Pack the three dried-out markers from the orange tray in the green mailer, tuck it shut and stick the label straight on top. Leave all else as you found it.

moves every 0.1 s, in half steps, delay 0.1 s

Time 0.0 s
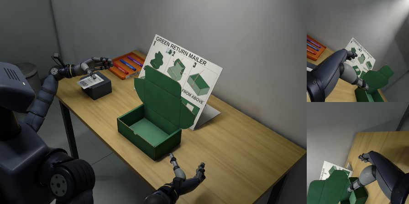C538 R530700431502497600591542499096t515488623i521606624m504606625r487607622l472604602e458744345 L443687556584500446447521418096t515512623i521394624m504394625r487393622l472396602e359744508

hold
R500496500 L500496500
R500484500e500484500 L500484500e500484500
R500468500e498468501 L500468500e500468500
R500456500e500456500 L500456500e500456500
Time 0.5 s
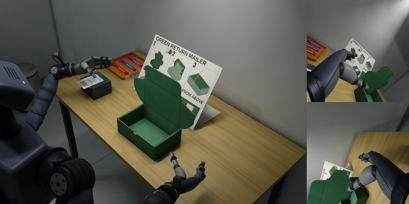C538 R530697431502497600591542499096t515488623i521606624m504606625r487607622l472604602e458743344 L443684556584500446447521418096t515512623i521394624m504394625r487393622l472396602e359742508

R500448500e506454500 L500448500e500454504
R500448500e508454499 L500448500e500454504
R500456500e502458499 L500456500e500458500
R499458498e500458500 L500458500e500460500
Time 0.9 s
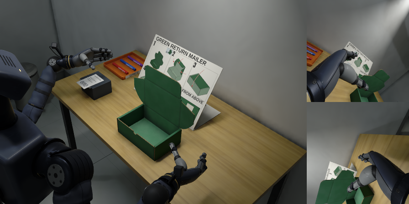C538 R530687431502497600591542499096t515488623i521606624m504606625r487607622l472604602e459733344 L443673556584500446447521418096t515512623i521394624m504394625r487393622l472396602e359732509

R499460498e498460501 L500460500e500460500
R500460500e500460500 L500460500e499460498
R500460500e500460500 L500460500e499460498
R500460500e500460500 L498460501e499460498
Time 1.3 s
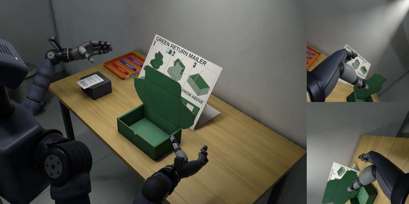C538 R530678431502497600591542499096t515488623i521606624m504606625r487607622l472604602e459724344 L443665556584500446447521418096t515512623i521394624m504394625r487393622l472396602e359724509

R500466500e494462500 L497466499e500462496
R500478500e487468501 L500478500e499470492
R500490500
hold
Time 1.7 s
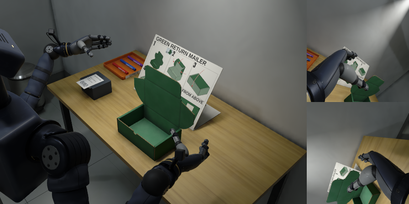C538 R530672431502497600591542499096t515488623i521606624m504606625r487607622l472604602e458716344 L443659556584500446447521418096t515512623i521394624m504394625r487393622l472396602e359716508

hold
hold
hold
hold
Li499500500m500510500r500504501
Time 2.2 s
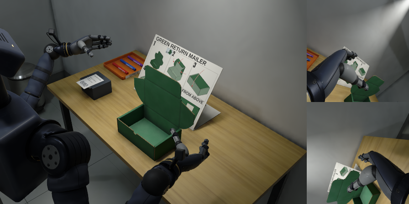C538 R530672431502497600591542499096t515488623i521606624m504606625r487607622l472604602e458716344 L443659556584500446447521418096t515512623i521394624m504394625r487393622l472396602e359715508

Li497500500m500534493r500524499l501512505
Li495500500m501555471r501557481l504543504
Li495500500m502548457r502559455l507562480
Lm502526462r503537450l505549456
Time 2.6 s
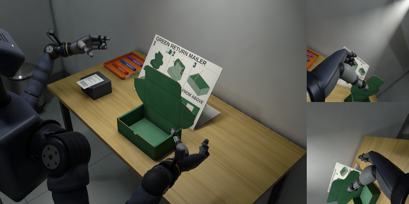C538 R530672431502496600591542499096t515488623i521606624m504606625r487607622l472604602e458716344 L443659556584500446447521418079t515512623i517395624m505442607r488438612l474426609e359715508

Lm501507480r501511468l503521457
Lm500502493r501501489l500501476
Lm500500495l500499493
Lm500500496r500500498l500499497
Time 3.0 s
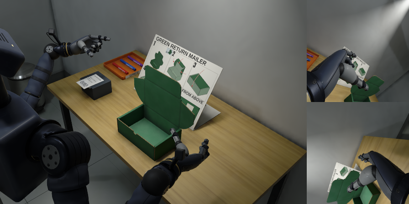C538 R530672431502497600591542499096t515488623i521606624m504606625r487607622l472604602e458716344 L443659556584500446447521418072t515512623i515395624m506456578r490461570l478461561e359715508

L497502503503500503500t500494502i500512502r500499496
L495508515509498511500t500488502i500517502l501500499
L494514528518496523500t500489501i500515501
R498500501 L493520542526496532500t500489500i500511500
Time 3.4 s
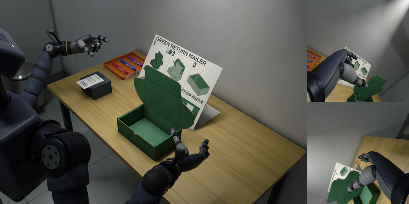C538 R530672431502496600591542499096t515488623i521606624m504606625r487607622l472604602e458716344 L443660558585507447447522418056t515504625i515409626m506456574r490460566l479461560e358714510

L492524549531496539500t500491500i500511500
L492526549535494542500t500490500i500511500
L492526549535494542500t500490500i500511500
L493526546535494542500t500491500i500505500
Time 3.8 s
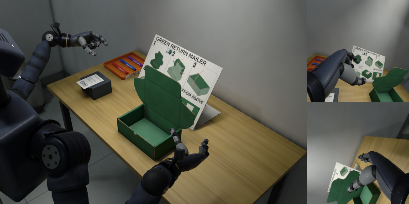C538 R530672431502497600591542499096t515488623i521606624m504606625r487607622l472604602e458716345 L441667569579542456443525422038t515492625i515422626m506456574r490460566l479461560e353705520

L493526546535494544500t500491500i500506500
L495526545535494544500t500491500
L495528545535494542500t500500499
L495528545535494542500t501487497i502516496m500500498r500500498l500500499
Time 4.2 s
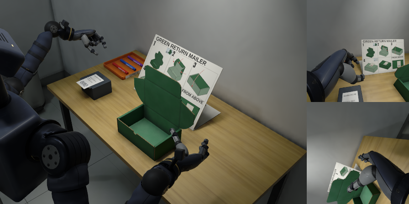C538 R530672431502496600591542499096t515488623i521606624m504606625r487607622l472604602e458716344 L439674580562574474438526426023t515481625i515429626m506456574r490460566l479461560e350694527

L495528545535492544500t500496500i500501500m500500501r499500500l499500500
L497530545537494543500t501487498i501511497m500500499r500500499l500500499
L497532545535494542500t499502501i498493501m500500501r500500501l500500501
L498532546534494540500i499495501
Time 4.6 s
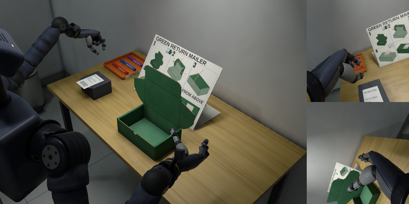C538 R530672431502496600591542499096t515488623i521606624m504606625r487607622l472604602e458716345 L437682592531595501432523430009t516471623i516438624m506456573r490460565l479461559e352684532

L496530543531494537500t499505501
L497524534525496529500
L498516522517498519500i500499500
hold
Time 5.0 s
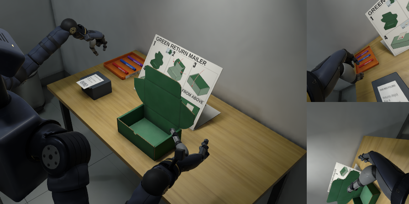C538 R530672431502497600591542499096t515488623i521606624m504606625r487607622l472604602e458716345 L435687600511598519430521432018t515476624i515431625m506456574r490460566l478461560e355681533

hold
hold
hold
L498500501
L496500500 B501500499
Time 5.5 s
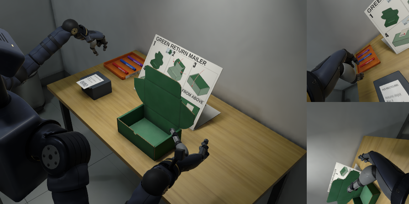C538 R530672431502497600591542499096t515488623i521606624m504606625r487607622l472604602e458716344 L435688601509598520429520432018t515476624i515431625m506456574r490460566l478461560e355681533

R501500497 B501500498
R500500496 L495500498500498500500 B502500496
R500500494500502500500 L494500496 B502500495
R500500494 L491500495 B503500494
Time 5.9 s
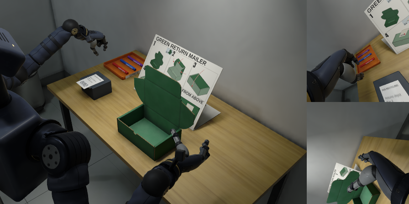C538 R531672430503496600591542499096t515488623i521606624m504606625r487607622l472604602e458716344 L436688600509598520430521432018t515476624i515431625m506456574r490460566l478461560e355681534

R500500496 L486500497 B503500494
R501500497 L482500499500498500500 B504500493
R501500497 L478500498 B504500492
R500500496500502500500 L477500497500496500500 B505500491
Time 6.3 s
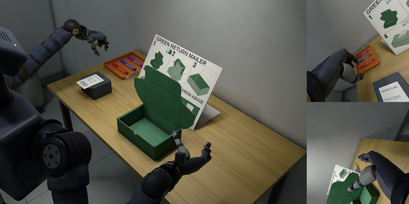C538 R532672428506497600591542496096t515488623i521606624m504606625r487607622l472604602e456716344 L437688600509597521429521433018t515476624i515431625m506456574r490460566l478461560e356682535

R500498496 L474500495 B505500490
R500498496 L471500497500496500500 B506500490
L469500498500496500500 B506500489
R501500497 L466500497500496500500 B506500488
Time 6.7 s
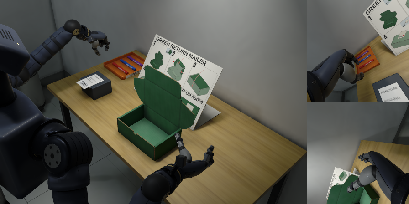C538 R534671424510497599591542493096t515488623i521606624m504606625r487607622l472604602e455716344 L438688600509597521429521433018t515476624i515431625m506456574r490460566l478461560e356684538

R500500496 L464500496500496500500 B506500487
L461500495500496500500 B507500487
R498500496500502500500 L459500495498496501500 B508500486
L458500498498494501500 B508500486
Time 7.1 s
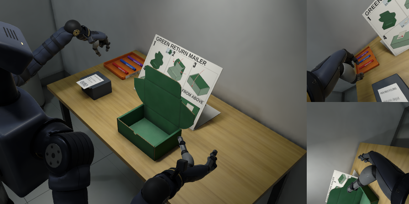C538 R536672420514496599590542489096t515488623i521606624m504606625r487607622l472604602e454715343 L439688599510597521428521434018t515476624i515431625m506456574r490460566l478461560e355685540

R501500497 L458500498500494500500 B508500485
L454498498500494500500 B508500485
R498500496 L451500497500494500500 B508500484
R499500498 L451500497500494500500 B509500484
